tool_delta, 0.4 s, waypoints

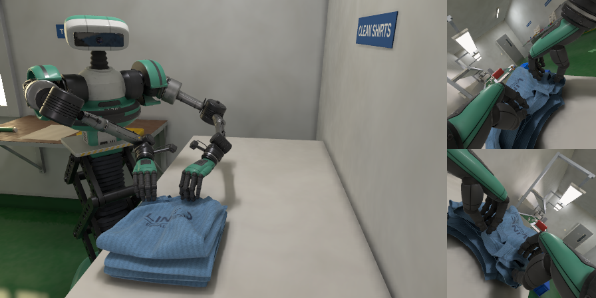R -234 513 1007, 9 90 -43, 21 -44 -88, 33, tips 15 23 124, 21 71 125, 4 71 125, -13 69 122, -28 71 109. L -118 510 1007, -22 93 -31, 52 38 76, 0, tips 17 -47 122, 25 -56 126, 3 -53 124, -13 -49 122, -28 -51 109. Base. Camera 589, 0 32 95, 100 0 0

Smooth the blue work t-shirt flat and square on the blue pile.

R500495498500500500498t500501500i500499500m500499500r500501500l501502499 L500500500500500500500t503475486i494520491m501508496r500499500l500500500 B500500500
